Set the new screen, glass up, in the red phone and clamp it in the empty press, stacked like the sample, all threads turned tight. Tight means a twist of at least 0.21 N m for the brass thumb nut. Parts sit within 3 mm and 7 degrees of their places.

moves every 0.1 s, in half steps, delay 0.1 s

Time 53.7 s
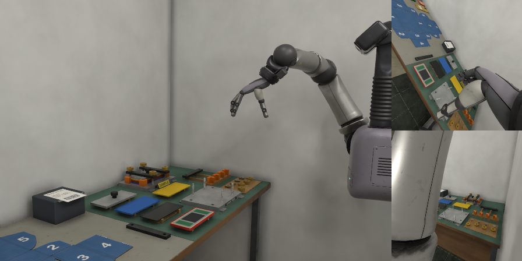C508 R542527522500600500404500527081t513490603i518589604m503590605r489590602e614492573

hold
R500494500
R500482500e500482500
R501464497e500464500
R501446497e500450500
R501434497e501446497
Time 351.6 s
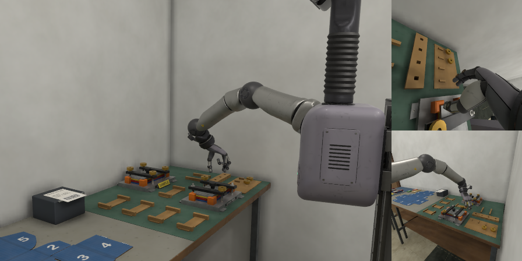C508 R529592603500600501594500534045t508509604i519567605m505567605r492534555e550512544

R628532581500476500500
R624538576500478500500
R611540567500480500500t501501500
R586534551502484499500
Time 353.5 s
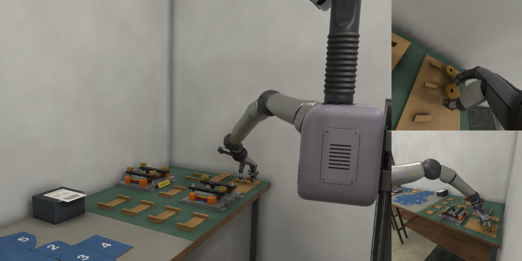C508 R557608621500600500586500551042t512512605i519567605m505567605r492534556e565520553

hold
hold
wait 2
Rt500505500i500495500m500495500
hold
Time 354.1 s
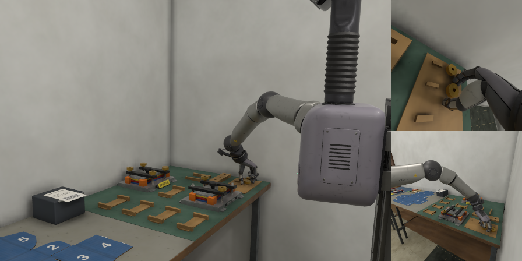C508 R557610621500600500586500551042t512512605i519567605m505567605r492534556e564521553

Rt500505500i500495500m500495500
Rt500504500i500495500m500495500
Rt500504500i500495500m500495500
Rt500505500i500495500m500495500
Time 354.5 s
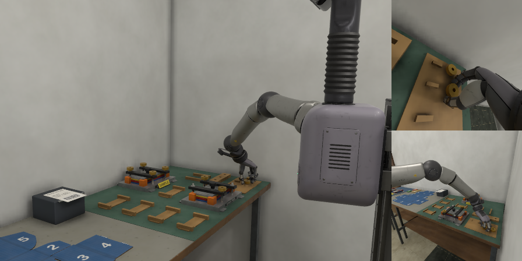C508 R557610621500600500586500551031t513517605i519561605m505561605r492534556e564521553

Rt500505500i500495500m500494500
Rt500501500m500494500
Rt500505499i500498499m500498499
Rt501512497i500496499m500497498r500500498
Rt502517495i499494498m500495497
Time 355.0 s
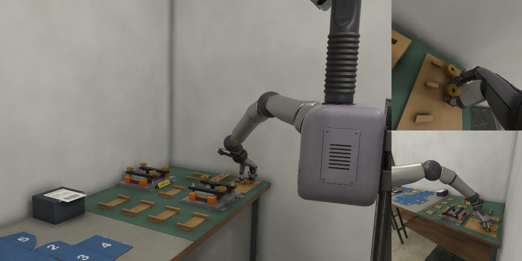C508 R557609621500600500586500551024t512519605i520556606m505555606r492534556e564521553

Rr500500497
Rt501515496i499492498m500492497
Rr500500498
Rr500500498
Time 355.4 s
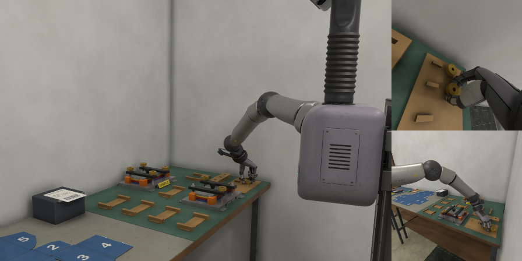C508 R557610621500600500586500551022t513522604i520557605m505556605r492534553e564521553

Rr500500498
hold
Rr500500498
R499496498
R498488496
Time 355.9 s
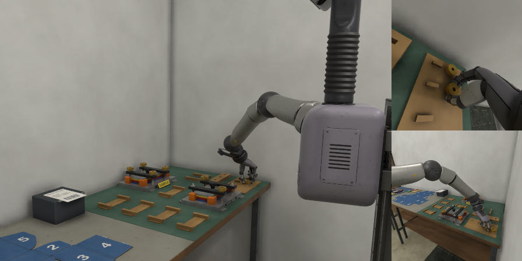C508 R557610621500600500586500551022t513522604i520556605m506556605r492534550e564521553

R494476492500498500500r500501498
R476460476500488500500
R454448455500476500500e486428478
R425442430502460499500
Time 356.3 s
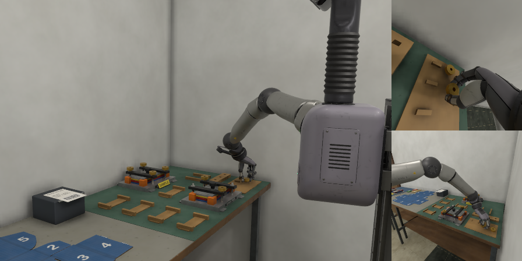C508 R553605618500600500583501556022t513522604i520556605m506556605r492535548e564515552

R406442411502450499500t502514496r499501499
R392446399500444500500
R385452393500440500500
R384456392500440500500e462434438
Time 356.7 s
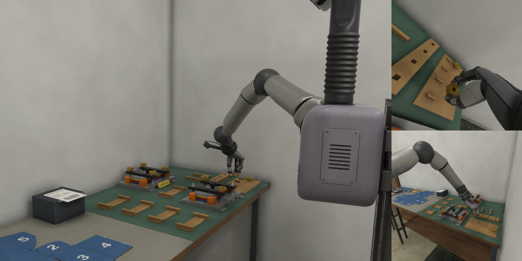C508 R536596603500600500562500579022t513522604i520556605m505556605r491536547e558499543

R382460391500438500500e461444436
R382468391499438498500e460456439
R382480391497438499500e460470444
R388494394498440501500e458484451
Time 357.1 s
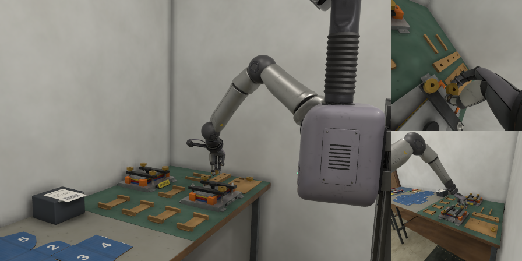C508 R518591587500600501534499594022t513522604i520556605m505556605r491536547e553492535

R396506404498446501500
R420510424500458500500i499491497m500495498r500501500
R446510447500470500500
R472506471
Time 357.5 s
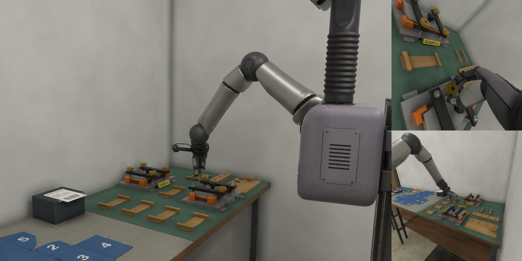C508 R500592571501600500503500600021t513522604i521556605m505553604r491536547e545491526

hold
R498500495
hold
hold
hold
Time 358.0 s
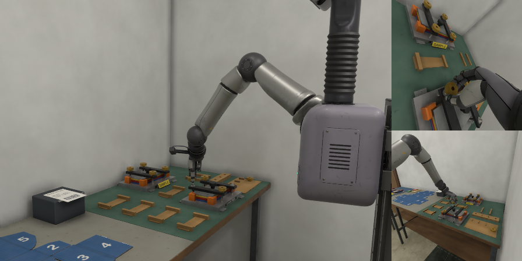C508 R499592570500600500500500600021t513522604i521556605m506554604r491537547e544491525

hold
R504500498
R508504499t502515496m500497499
R508510499
R507516497
R504516498
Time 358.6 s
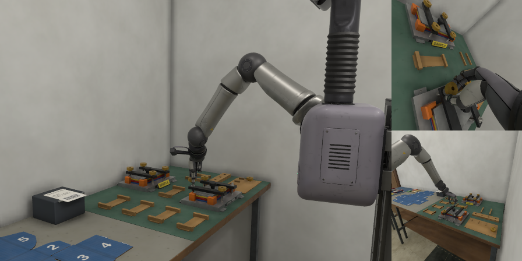C508 R500594570500600500500500600021t513522604i521557605m506554605r491537547e543492525

R503512497
R501506497
Rt502514496i498490497
hold
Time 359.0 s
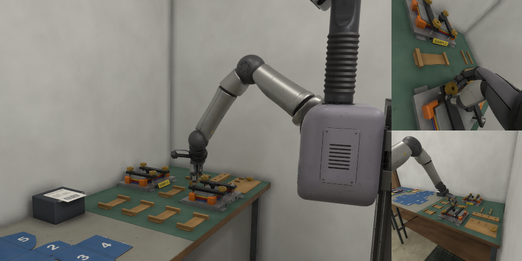C508 R500596570500600500500500600021t513522604i521557605m506554605r491537547e542493526

hold
R500498496500522500500
R500498496501548502500
R498498496501584502500
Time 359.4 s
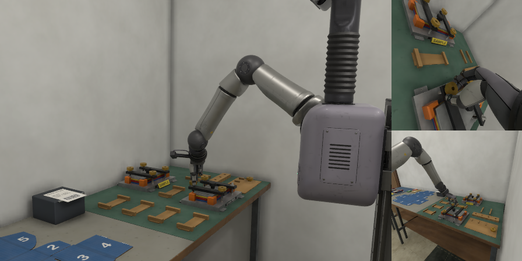C508 R500596570500600500506500600021t513522604i520557605m506554605r491537547e542493526

R498498495500608500500
R498498495500622500500
R498498495498628501500e465578509
R498498495498630501500
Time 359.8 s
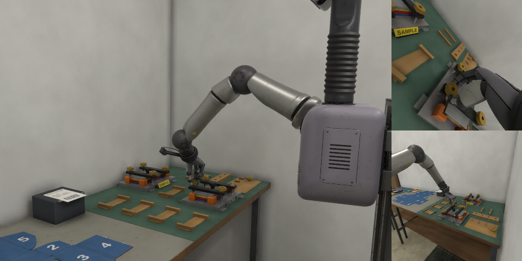C508 R500596569500600501570500572021t511522604i520556605m506554605r491537547e536504527

R495498493498628501500
R496498495500612500500t505514497e486598524
R496498495500590500500
R498498496500556500500e504558520
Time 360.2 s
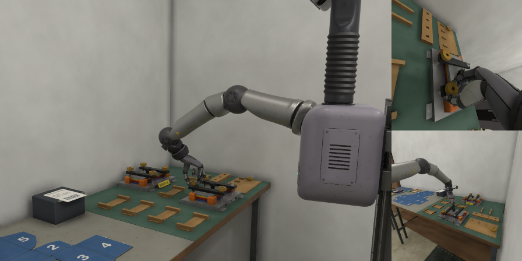C508 R499596569500600500598500519021t512523604i520557605m506555605r491537547e533516529

hold
hold
hold
hold
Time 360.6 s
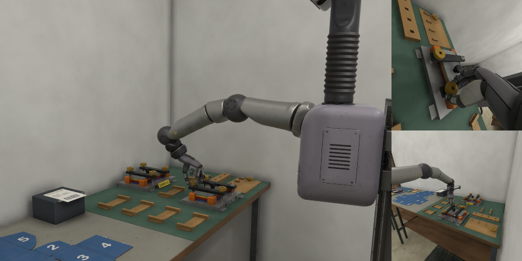C508 R499596569500600500600500501021t514523605i521557605m506555605r491537547e534523532

R510496502t502510497i498491498m500497499
R521494508t501503500i499497500m500499500
R525494517t500499500i500501500m500501500
R524494524t501500500i501504500m500503500
R525496526t502501499i501506500m500505500
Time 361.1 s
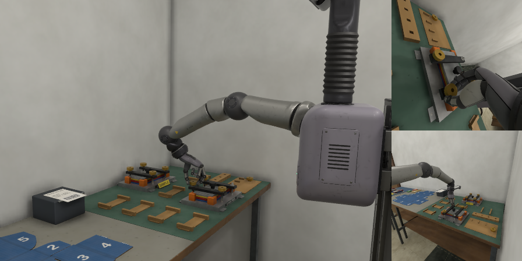C508 R500596570500600500600500501027t511516605i520556605m506555605r491537547e536521534

R527498521i500503500
R530498509t502507499
R534498494t501509499
R530496480t500510499
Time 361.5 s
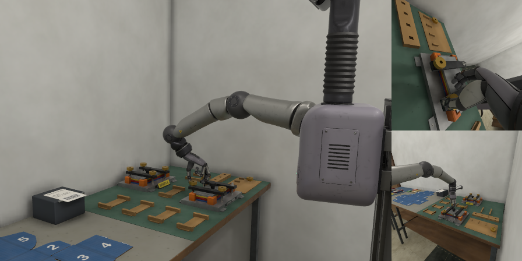C508 R504596574500600500600500501035t514512605i520561605m506559605r491537547e537520535

R526498469t498510499
R512498462t495509499
R497498460t492504499
R482500464t492500499
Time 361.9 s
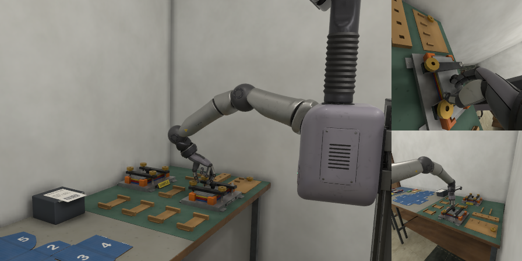C508 R508595570500600500600500500022t518525604i520560605m506559605r491537547e540514536

R472500475500500500500t493496500
R469502490t495492501
R472500501t497489502
R478500514t499487503
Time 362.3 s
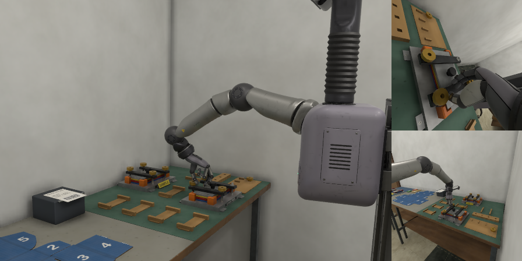C508 R505595566500600500600500500018t511529602i520560605m506559605r491537547e538515535

R483500525t502487503
R492500532t505489502
R503500536t509494501
R514500531t510499501
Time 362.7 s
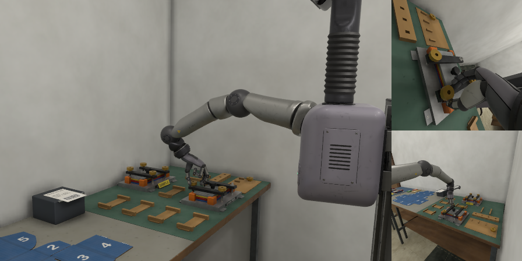C508 R502595569500600500600500501033t505514604i520560605m506559605r491537547e536520534

R522500521t510503500
R529498507t507506500
R530498493t503507499
R527496482t501507499
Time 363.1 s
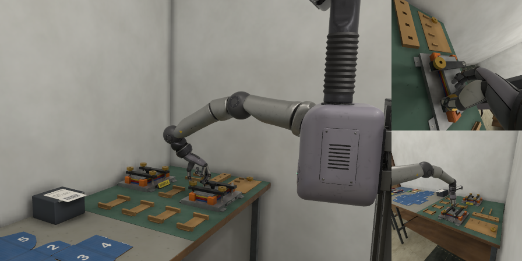C508 R504596574500600500600500500035t517512605i520560605m506559605r491537547e538521536

R520498471t498507499
R511498465t496506500
R497498460
R484498463
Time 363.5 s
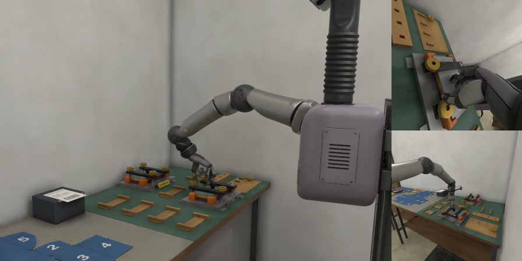C508 R508596570500600501600500500024t522522604i520559605m506559605r491537547e540514537

R472500471t491496501
R468502486t490492501
R467502499t490488502
R472502515t494484502
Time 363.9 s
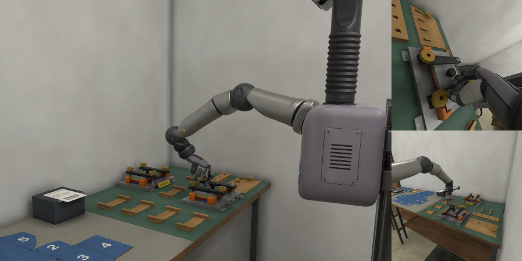C508 R506595566500600500600500500017t514530602i520560605m506559605r491537547e539515535

R481502526t498484502
R493500534t503487501
R502500534t506492501
R513498529t509497501
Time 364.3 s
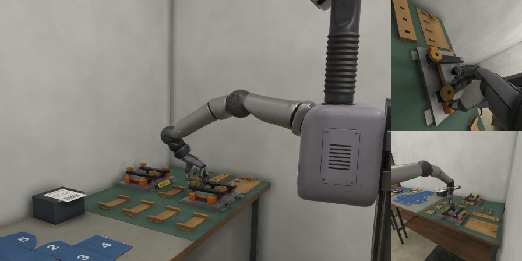C508 R502596569500600500600500501033t504514604i520560605m506559605r491537547e536520534

R520500520t510502501
R527498508t509506501e512478508
R531498497t507509500
R529496481t503510500
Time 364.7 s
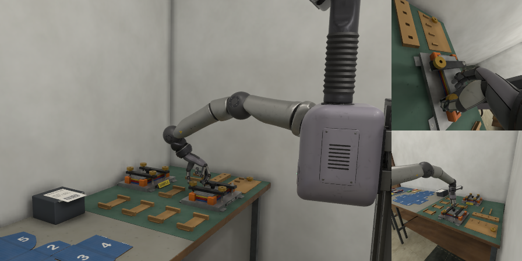C508 R504596573500600500600500501039t515509605i520560605m506559605r491537547e538521536

R522498471t500510499
R510498463t497511499
R498498461t495509499
R484498463t493504499
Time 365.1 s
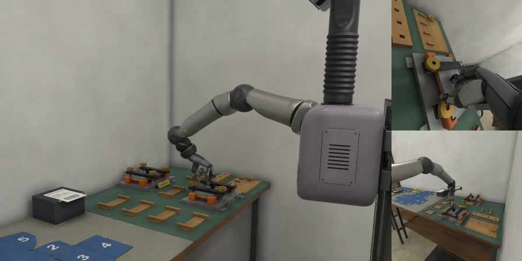C508 R508596571500600501600500500028t524519604i520560605m506559605r491537547e540515536

R472500471t491499500
R467502484t489494502
R465502496t487488503
R473502512t488484503
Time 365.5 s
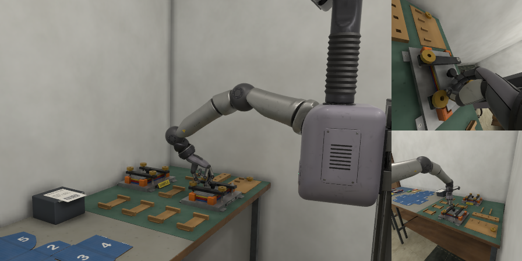C508 R506596567500600501600500500014t519533601i520560605m506559605r491537547e538515535

R477502521t490478504
R482502528t493473505
R487502530t497469505
R495500528t502465505
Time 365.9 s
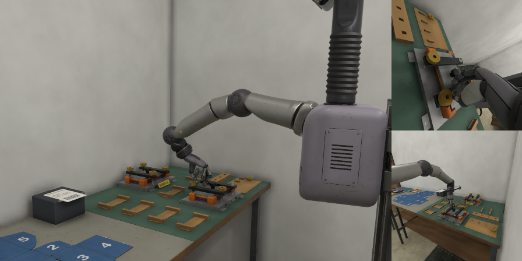C508 R504596570501600500600499500010t504537599i520560605m506559605r491537547e536521534

R502502523t506462505
R507502516t510460504
R511502506t517460504
R510502493t520463502
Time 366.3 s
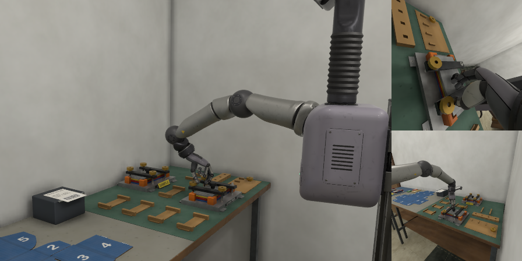C508 R507595572501600500600499501021t496526601i520560605m506559605r491537547e539519536

R505504482t524465501
R493506475t527470499
R483506472t526474498i501503501
R470508476t522478497i501504501
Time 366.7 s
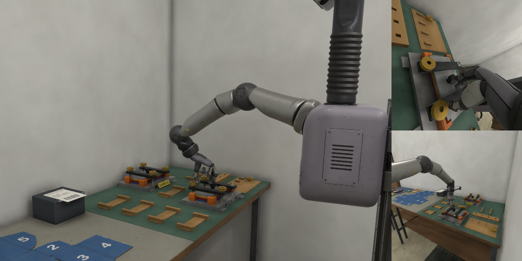C508 R510595568500600500600500502031t508515605i520558605m506559605r491537547e541514537

R461506487t521482497
R455506498t514482498i500500499
R456506509t511481498i500499500
R460504522t509478499
